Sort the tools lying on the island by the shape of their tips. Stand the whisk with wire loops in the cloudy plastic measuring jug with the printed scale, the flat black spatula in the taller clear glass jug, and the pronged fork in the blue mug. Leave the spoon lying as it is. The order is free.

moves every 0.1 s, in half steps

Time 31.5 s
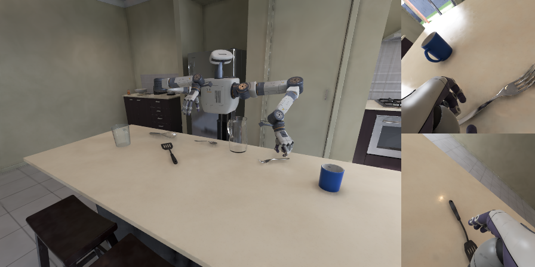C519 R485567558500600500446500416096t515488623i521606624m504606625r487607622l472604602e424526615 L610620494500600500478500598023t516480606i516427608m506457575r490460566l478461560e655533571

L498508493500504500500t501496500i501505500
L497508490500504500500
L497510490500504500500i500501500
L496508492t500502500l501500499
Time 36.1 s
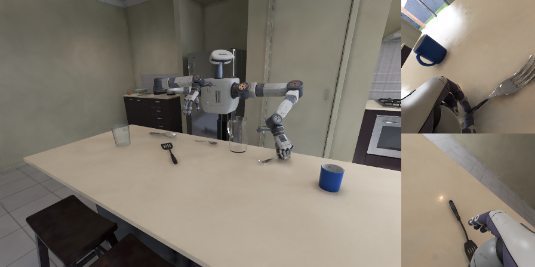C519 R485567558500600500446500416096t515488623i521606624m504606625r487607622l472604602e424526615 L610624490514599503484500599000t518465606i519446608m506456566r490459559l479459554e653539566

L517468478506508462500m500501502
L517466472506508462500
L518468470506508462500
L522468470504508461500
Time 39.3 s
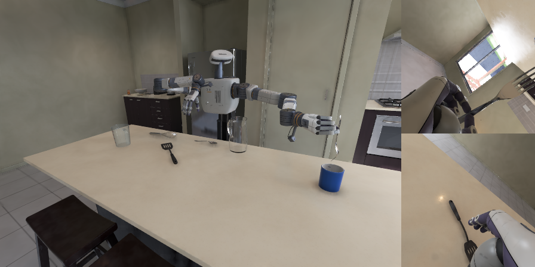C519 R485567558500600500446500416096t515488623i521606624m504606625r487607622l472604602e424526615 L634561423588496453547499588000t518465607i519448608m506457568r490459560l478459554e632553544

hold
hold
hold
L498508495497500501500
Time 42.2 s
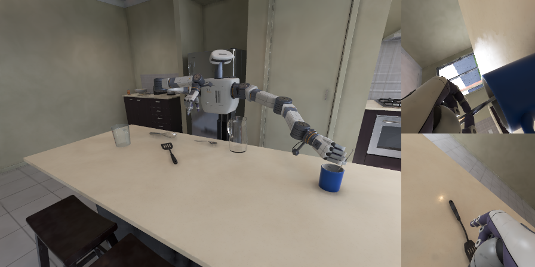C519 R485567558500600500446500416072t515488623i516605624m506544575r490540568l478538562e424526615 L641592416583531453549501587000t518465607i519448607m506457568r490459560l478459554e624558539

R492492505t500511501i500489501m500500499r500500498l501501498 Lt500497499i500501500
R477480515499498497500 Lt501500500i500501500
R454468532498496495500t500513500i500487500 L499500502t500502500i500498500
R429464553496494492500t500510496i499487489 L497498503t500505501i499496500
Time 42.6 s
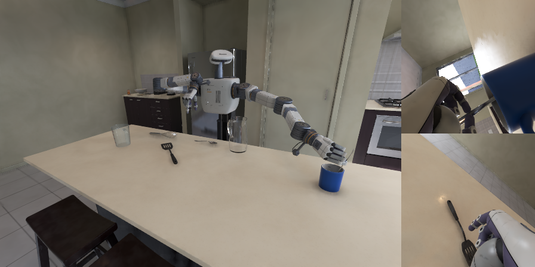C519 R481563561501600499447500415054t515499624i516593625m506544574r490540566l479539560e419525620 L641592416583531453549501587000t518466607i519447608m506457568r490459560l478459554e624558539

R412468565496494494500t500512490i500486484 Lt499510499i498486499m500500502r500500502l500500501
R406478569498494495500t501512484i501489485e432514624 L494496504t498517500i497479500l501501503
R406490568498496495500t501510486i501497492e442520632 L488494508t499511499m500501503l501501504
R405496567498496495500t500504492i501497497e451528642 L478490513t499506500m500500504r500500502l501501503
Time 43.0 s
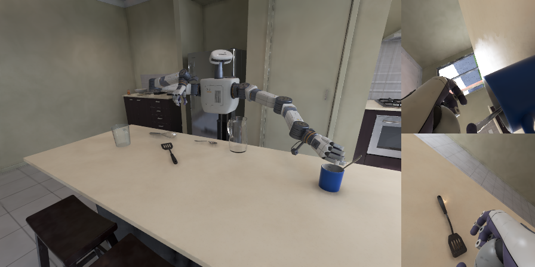C519 R463558574506600497450500413031t517515610i516577608m506544574r490540566l479539560e406528645 L639591417583531453549501587023t517481607i517428608m506457570r490459562l479460557e625558540

R406506568498496495500t499502498i499501500e465534645 L462472522r500500502l500500502
R405510567t500505499i501494499m500500499r500500499l500500499 L443446532r500500502
R406520568499496497500t500502499i500499500m500499500r501500500l500500499 L433426537r500500502l500500501
R406524568499496497500t501505499i501495499m500500499r500500499 L432420539m500500501
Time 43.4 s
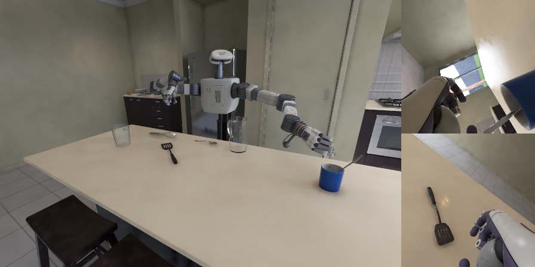C519 R447560586508600495452500412025t516519607i516575607m506544574r490540566l479539559e401536674 L631584422583531453549501587026t516482607i516425608m506457574r490459564l478460559e630554543

R410532564498496495500t500499500i500501500m500500501r500500501l500500501 L444428530
R410540563 L460440521r500501501
R414550560499498497500 L479462511
R416558558499498497500 L492484504
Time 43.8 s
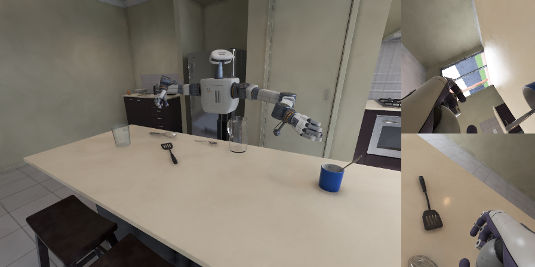C519 R426568601511599494455500411025t516519607i517575607m506543575r490540567l479539560e406541702 L620569428583531453549501587026t516482607i516425608m506457574r490460566l478461559e632551543

R421566556499498497500r500500499
R429574553499498497500
R436584546499498497500
R442592540499498497500e527498547
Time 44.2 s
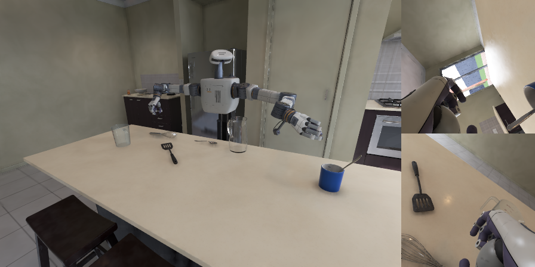C519 R412583611514599494456501410026t516518607i517575607m506543575r490540566l479539560e415540719 L620569428583531453549501587026t516482607i516425608m506457574r490460566l478461559e632551543

R451598533499498497500
R460604528498498499500
R471606521498498499500
R482602515 L500500500
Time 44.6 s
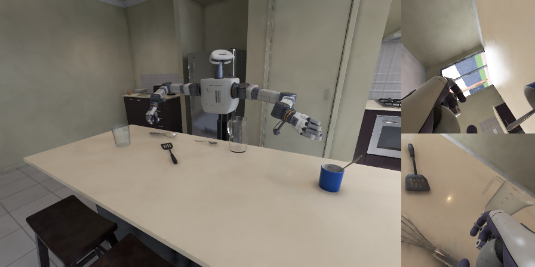C519 R403604617516599493458500409026t516518607i517575607m506543575r490540566l479539560e418540723 L620569428583531453549501587026t516482607i516425608m506457574r490460566l478461559e632551543

R489588507
R494570504
R497544501 L500500500
R500520500
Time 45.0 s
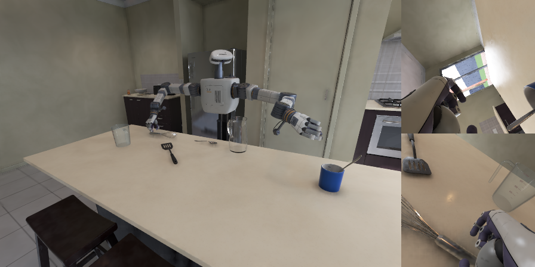C519 R402618618516598493458500409026t516518607i517575607m506543575r490540566l479539560e416541720 L620569428583531453549501587026t516482607i516425608m506457574r490460566l478461559e632551543

hold
hold
hold
R502502501500502500500t500502500i500498500m500500499l500500499
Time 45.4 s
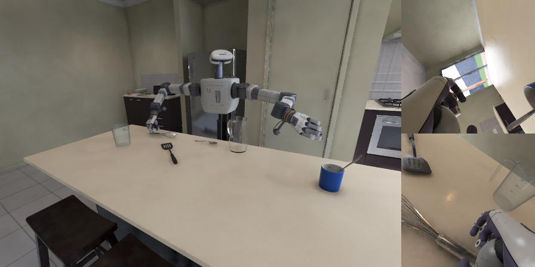C519 R402619618515599493458500409026t516518607i517575607m506543575r490540566l479539560e416541720 L620569428583531453549501587026t516482607i516425608m506457574r490460566l478461559e632551543

R503506503500504500500t501508498i501492498m500500497r500500498l500500498
R505510504501506498500t500503499i500497499m500500499r500501500l500500499
R506510502501508498500t501509498i501492498m500500498r500501498l501500498
R506510502500508500500t500499501i500499501m500500501r500500501l501500501
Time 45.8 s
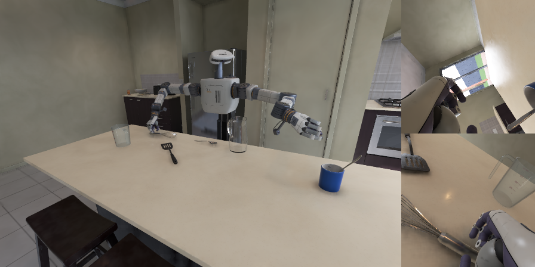C519 R403621619516598492454501411015t517526605i517568606m506544572r490541564l479539558e416541720 L620569428583531453549501587026t516482607i516425608m506457574r490460566l478461559e632551543

R504510501t500497501i499502502m500500502
R502512501t500496501m500500502
R501512498r500500501
R500512500i500501500
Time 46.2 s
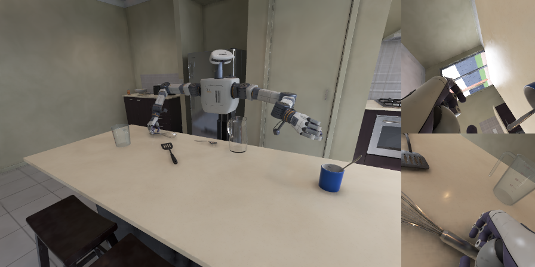C519 R403623619515598492453500412020t517522606i517571608m506543574r490540566l479539560e415541719 L620569428583531453549501587026t516482607i516425608m506457574r490460566l478461559e632551543

R500512500
R500512500
R500512500
R500512500
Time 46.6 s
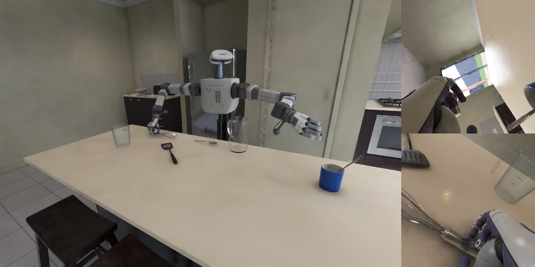C519 R403626619515598492453500412020t517522606i517571608m506543574r490540566l479539560e415542718 L620569428583531453549501587026t516482607i516425608m506457574r490460566l478461559e632551543

R500512500
R500514500
R499498502
hold
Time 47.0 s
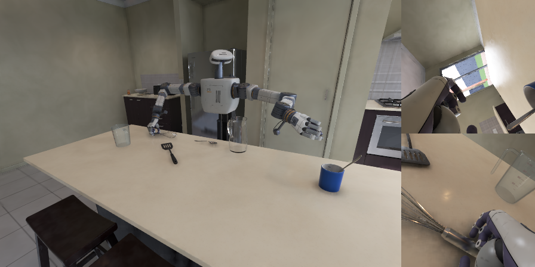C519 R403626619515599492453500412020t517522606i517571608m506543574r490540566l479539560e414542718 L620569428583531453549501587026t516482607i516425608m506457574r490460566l478461559e632551543

Rm500500503
Rm500500501
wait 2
Rt500505500i500495500
hold
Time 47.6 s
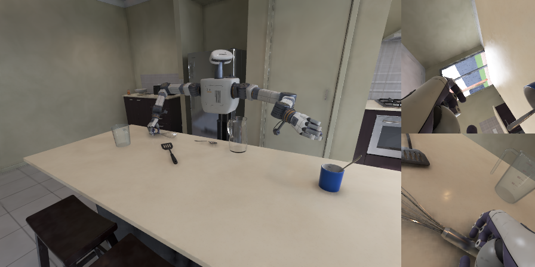C519 R403626619515598492453500412019t517523606i517570608m506543574r490540566l479539560e415542718 L620569428583531453549501587026t516482607i516425608m506457574r490460566l478461559e632551543

Ri501495500
Ri501495500
Rt501501500i501495500
Rt500502500i500495500
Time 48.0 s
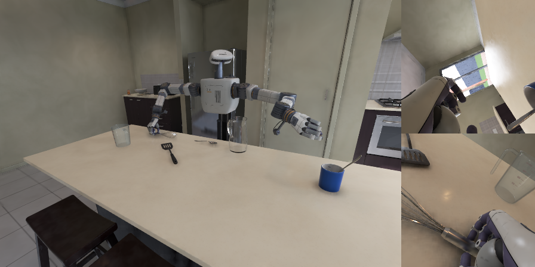C519 R403626619515598492453500412011t517527606i518564608m506543574r490540566l479539560e415542718 L620569428583531453549501587026t516482607i516425608m506457574r490460566l478461559e632551543

Rt501503500i500500499
Rt500504500i500501500
Rt500502499i501496498m500500499
Rt501510495i502487494m500500497r500500498l500500498
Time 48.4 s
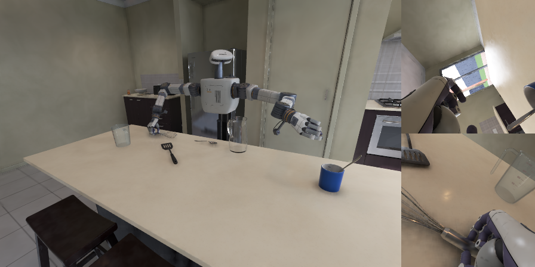C519 R403626619515598492453500412008t517530606i518563608m506543575r490540566l479539560e415542718 L620569428583531453549501587026t516482607i516425608m506457574r490460566l478461559e632551543

Rt502518490i504480488r500500497
Rt502522488i504480487m500500497l501500497
Rt503522489i505479487m500500497r500500497
Rm500500497r500500497l501501497
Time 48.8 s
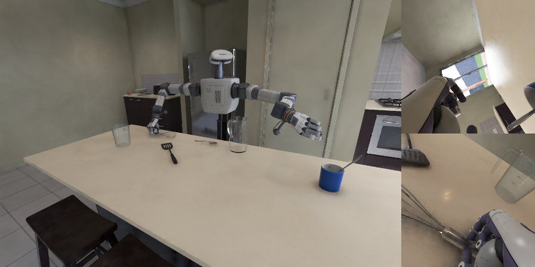C519 R403626619515598492453500412005t518532605i518561607m506543571r490540563l479539557e415542718 L620569428583531453549501587026t516482607i516425608m506457574r490460566l478461559e632551543

Ri505478486m500500497r500500497
Ri505478485m500500497r500500497l500500498
Rm500500497r500500497l500500498
hold
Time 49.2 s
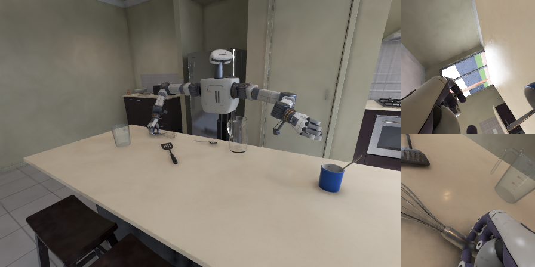C519 R403626619515598492453500412004t518533606i518561608m506544567r490540560l479540554e415542718 L620569428583531453549501587026t516482607i516425608m506457574r490460566l478461559e632551543

R499492497502498505500m500500497r500501498l500501498
R496482494505496510500
R488464491509494521500
R483450489515490529500m500501499r499501499l500501499
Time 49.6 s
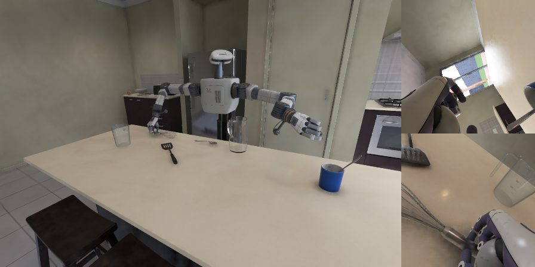C519 R402624618511599494454500411004t518533606i518561608m506544564r491541558l479541552e415542718 L620569428583531453549501587026t516482607i516425608m506457574r490460566l478461559e632551543

R479440488516488536500
R480438486516488536500
R485440484515488535500r500501499
R492440480515488535500
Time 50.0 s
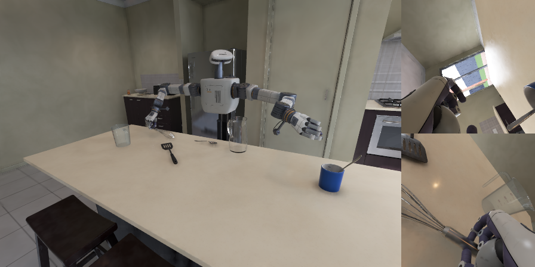C519 R397610616484599506462500407005t518533606i518561608m506544563r490542557l478541551e413542716 L620569428583531453549501587026t516482607i516425608m506457574r490460566l478461559e632551543

R504432478514488537500
R514420475512488537500
R519408473510488531500
R519396473510488529500
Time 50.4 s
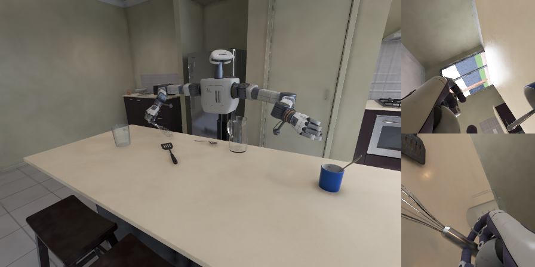C519 R398594611460591512470499404005t518533606i518561608m506544563r490542556l478542551e410543711 L620569428583531453549501587026t516482607i516425608m506457574r490460566l478461559e632551543

R517390472508490529500
R512388473507490526500
R509390471507490526500e478488445 Le500502500
R503392469507490526500e479482441
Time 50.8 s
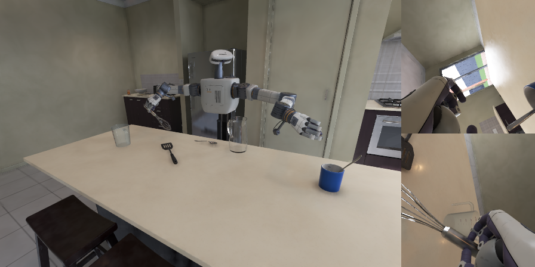C519 R400571606442581513478500403005t518533606i518561608m506544563r490542556l478542551e406542701 L620569428583531453549501587026t516482607i516425608m506457574r490460566l478461559e632552543

R497392467507490528500e481476442
R490394464505490527500e484476445
R482396463504488529500t501520489i505477484r500501499e488480446
R474398460504488529500e490478452
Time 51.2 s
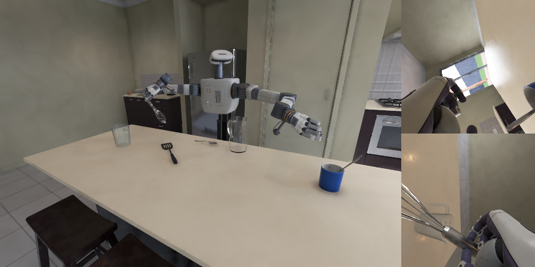C519 R397549599427567511485500401005t518533606i518561608m506544563r490542556l478542551e402538689 L620569428583531453549501587026t516482607i516425608m506457574r490460566l478461559e632552543

R462404458504488529500
R452410457502488529500
R443418453502486529500
R433426451500486528500
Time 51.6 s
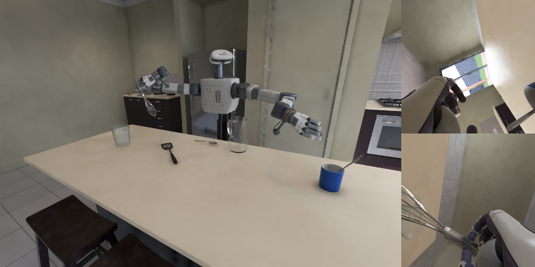C519 R388530590414551505494500400005t518533606i518561608m506544563r490543556l478542551e401534681 L620569428583531453549501587026t516482607i516425608m506457574r490460566l478461559e632552543

R420440451500486528500
R411454452499486525500
R402472455499486519500
R396488457499484515500
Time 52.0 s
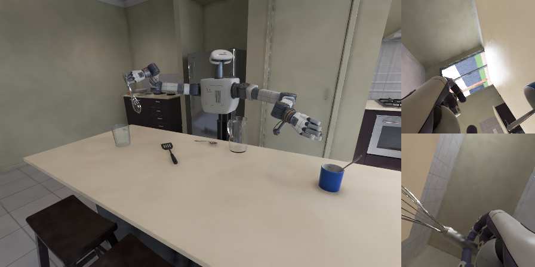C519 R370519579407536497503500400005t518533606i518561608m506544563r490543556l478542551e401534678 L620569428583531453549501587026t516482607i516425608m506457574r490460566l478461559e632552543

R393506460497484507500
R393520462499484504500e499506491
R404534466498486499500
R417544471498486499500
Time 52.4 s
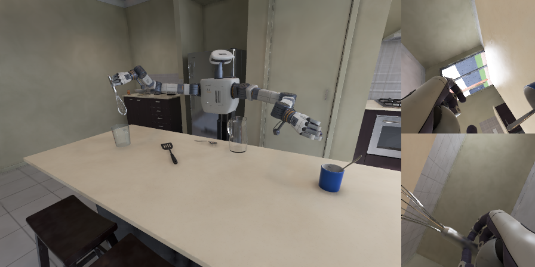C519 R351521572406533489512500401005t518533606i518561608m506544563r490543556l478542551e401535675 L620569428583531453549501587026t516482607i516425608m506457574r490460566l478461559e632552543

R440550478498488499500
R461546485500490500500
R481530493
hold
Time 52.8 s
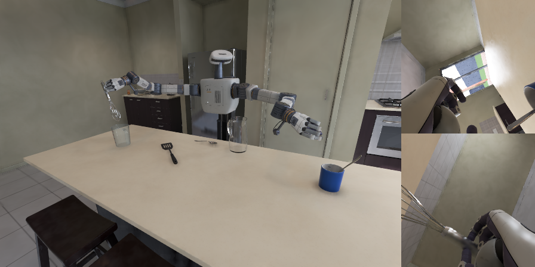C519 R340530568408533481520500402005t518533606i518561608m506544563r490543556l478542551e401538674 L620569428583531453549501587026t516482607i516425608m506457574r490460566l478461559e632552543

hold
R502500501t501520490i505477483
hold
R500508500
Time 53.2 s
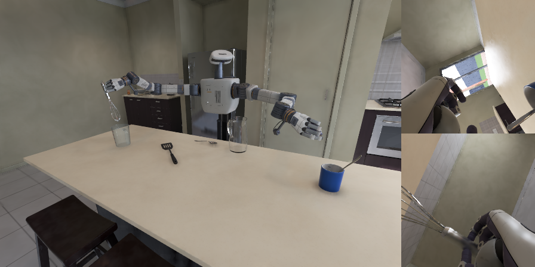C519 R340531568408533481520500402005t518533606i518561608m506544563r490543556l478542551e401538674 L620569428583531453549501587026t516482607i516425608m506457574r490460566l478461559e632552543

R501520498503498499500
R501534498504498500500
R501542498
R500554500503500499500
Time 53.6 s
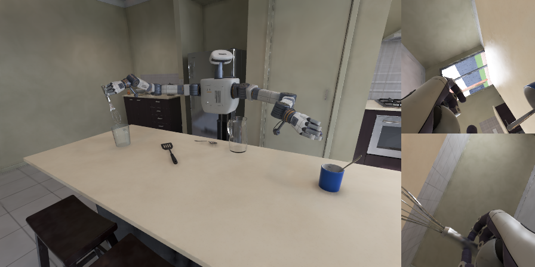C519 R340536567408534481521502402005t518533606i518561608m506544563r490543556l478542551e401540675 L620569428583531453549501587026t516482607i516425608m506457574r490460566l478461559e632552543

R498574499501500496500
R494586498500500494500
R488592498502500488500
R482590497504500484500e499514491
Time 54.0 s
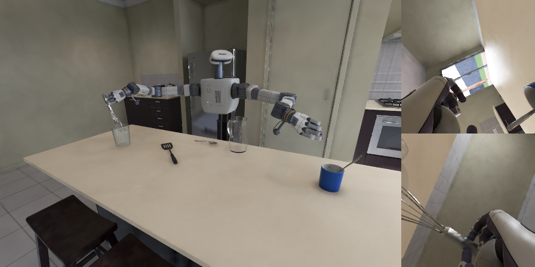C519 R339553567410538482521502402005t518533606i518561608m506544563r490543556l478542551e401545676 L620569428583531453549501587026t516482607i516425608m506457574r490460566l478461559e632552543

R482588496504500482500e500510489
R482584496503500482500
R484576496503500482500
R488564498503500486500
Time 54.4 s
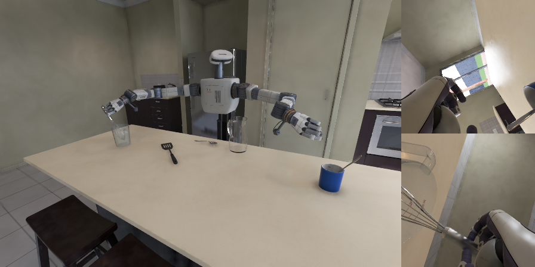C519 R335570566415550483521502402005t518533606i518561608m506544563r490543556l478542551e401547673 L620569428583531453549501587026t516482607i516425608m506457574r490460566l478461559e632552543

R492544499504500491500
R496528500
hold
hold
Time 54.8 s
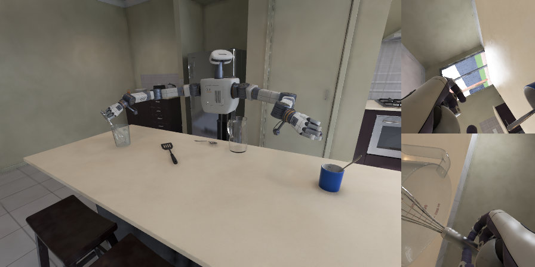C519 R334577566417553483521502402005t518533606i518561608m506544563r490543556l478542551e401549672 L620569428583531453549501587026t516482607i516425608m506457574r490460566l478461559e632552543

R501498498498500499500
hold
hold
R502498501t501516493i504480486
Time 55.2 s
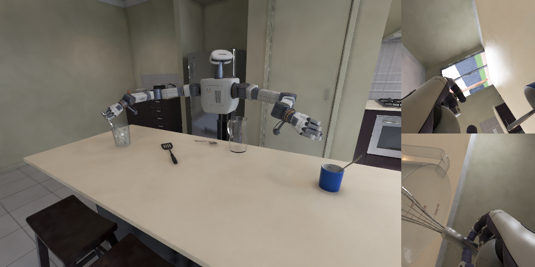C519 R334577566417554483521501402005t518533606i518561608m506544563r490543556l478542551e401549672 L620569428583531453549501587026t516482607i516425608m506457574r490460566l478461559e632552543

Rt500506498i501492496
R504498501t500499500i500501500
Rt500497500i500503500
R504498501t500495499i500504499
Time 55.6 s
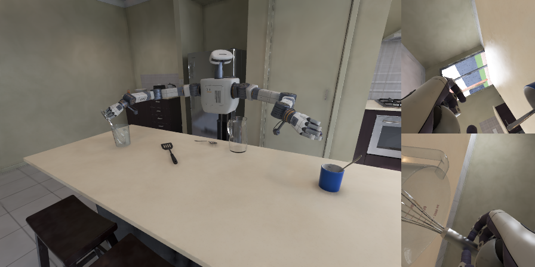C519 R335577566417554483521501402008t518531606i518563609m506544563r490543556l478542551e401549672 L620569428583531453549501587026t516482607i516425608m506457574r490460566l478461559e632552543

R506496502t498486500i498515499m500499504r500499502l500498502
R514488503t498488500i498513499m500499507r500498506l500498505
R524478505t499493501i499508500m500499507r500499505l501498505
R540458508t500498500m500500506r500499503l500500502
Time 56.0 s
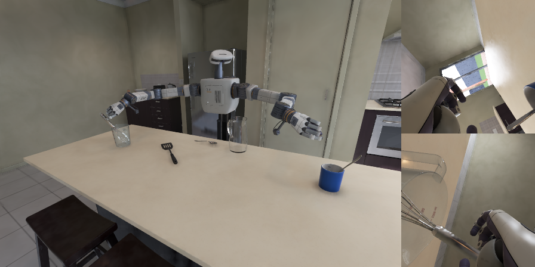C519 R336575566417554483521501402026t516519606i516576608m506543568r490541559l478539554e401548674 L620569428583531453549501587026t516482607i516425608m506457574r490460566l478461559e632552543

R553440511m500500504r500498504l500500502
R558428511m500500503l501499502
R552426511l501499503
R546428509r500500502
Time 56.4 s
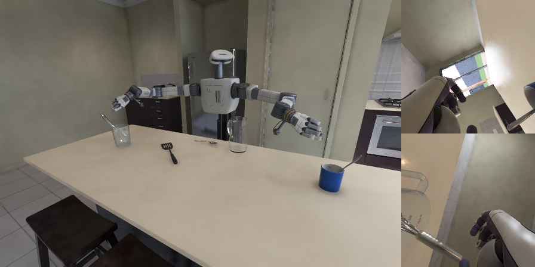C519 R348561569417553483521501402026t516518606i517576608m506543574r490539564l479538558e401545679 L620569428583531453549501587026t516482607i516425608m506457574r490460566l478461559e632552543

R538432508
R530446507r500501501l500501501e501478503 Le500500500
R520458503
R512476502
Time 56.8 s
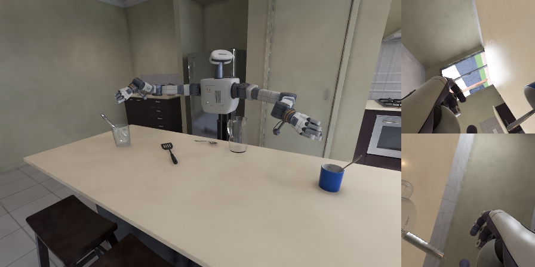C519 R354550570417553483521501402026t516518606i517576608m506543574r490540566l479539559e401541680 L620569428583531453549501587026t516482607i516425608m506457574r490460566l478461559e632552543

hold
hold
R498502499
hold
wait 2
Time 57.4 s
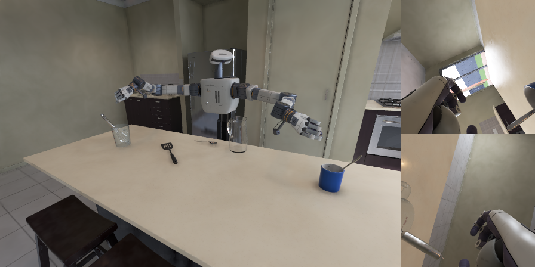C519 R355549570417554483521501402026t516518606i517576608m506543574r490540566l479539559e401541680 L620569428583531453549501587026t516482607i516425608m506457574r490460566l478461559e632552543

B500500506
B500500517
B500500530
B500500542
